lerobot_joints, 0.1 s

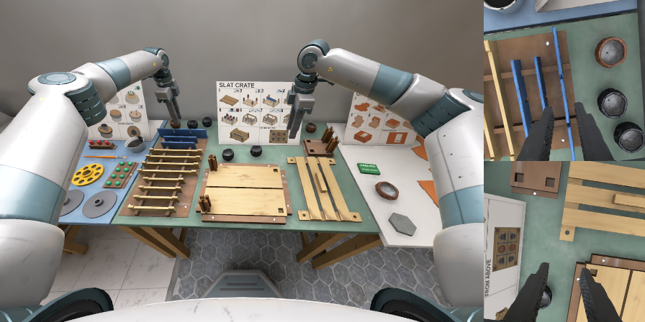R joints 89 36 -79 94 -90 100 -30, 645 -196 178, 0 1 -100, -100 3 0, 44. L joints 94 24 -101 42 -81 87 -74, 810 316 123, 0 0 -100, 100 -3 0, 30. Torso joints 686. Base. Head 0 49. Camera 135 0 584, 66 0 -75, 0 -100 0
{"right_j1.pos": 89.4, "right_j2.pos": 35.5, "right_j3.pos": -79.2, "right_j4.pos": 94.0, "right_j5.pos": -89.9, "right_j6.pos": 100.0, "right_j7.pos": -29.7, "right_grip.pos": 34, "left_j1.pos": 94.2, "left_j2.pos": 24.1, "left_j3.pos": -100.8, "left_j4.pos": 42.1, "left_j5.pos": -80.8, "left_j6.pos": 86.5, "left_j7.pos": -74.3, "left_grip.pos": 23, "t1.pos": 685.5, "forward.pos": 0.0, "left.pos": 0.0, "turn_left.pos": 0.0, "pan.pos": 0.0, "tilt.pos": 48.7}

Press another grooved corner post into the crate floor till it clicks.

{"right_j1.pos": 89.3, "right_j2.pos": 41.3, "right_j3.pos": -79.0, "right_j4.pos": 90.8, "right_j5.pos": -90.7, "right_j6.pos": 100.3, "right_j7.pos": -38.7, "right_grip.pos": 34, "left_j1.pos": 94.2, "left_j2.pos": 24.1, "left_j3.pos": -100.8, "left_j4.pos": 42.1, "left_j5.pos": -80.8, "left_j6.pos": 86.5, "left_j7.pos": -74.3, "left_grip.pos": 23, "t1.pos": 685.5, "forward.pos": 0.0, "left.pos": 0.0, "turn_left.pos": 0.0, "pan.pos": 0.0, "tilt.pos": 48.7}
